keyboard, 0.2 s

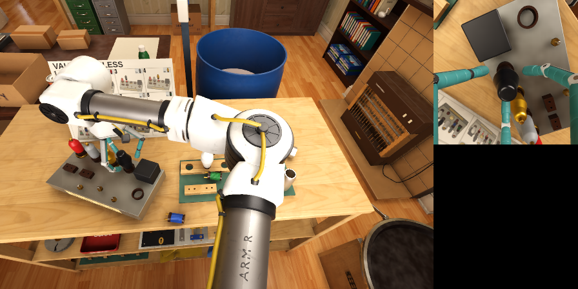R -271 556 354, -5 100 -1, -94 -5 -34, 61, tips 0 -37 199, 31 18 199, -33 19 199. Base. Camera 674, 4 80 60, 100 -4 0

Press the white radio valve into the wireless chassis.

> z8 thumb 0 -1 0
